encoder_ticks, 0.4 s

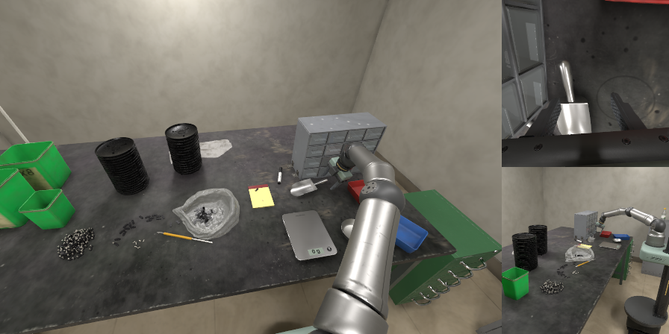R joints 46 76 37 41 -20 62 -132, 690 -368 84, 26 18 -95, -94 -20 -29, 70. Torso joints 527. Base. Camera 17 136 789, 76 -13 -64, -17 -99 0
2575,2908,2465,2515,1817,2753,547,70,527,0,0,2048

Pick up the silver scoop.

2573,2918,2475,2519,1823,2722,543,36,527,0,0,2048
